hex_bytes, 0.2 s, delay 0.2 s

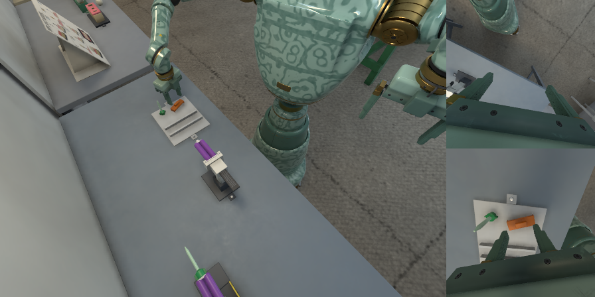R -259 669 673, 1 100 1, 56 -1 83, 52. L 342 398 286, 0 100 0, 79 0 -61, 110. Base. Camera 736, -6 85 52, 100 7 0

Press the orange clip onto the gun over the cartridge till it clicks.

80680280B80080080087F800800800800800800000800800800
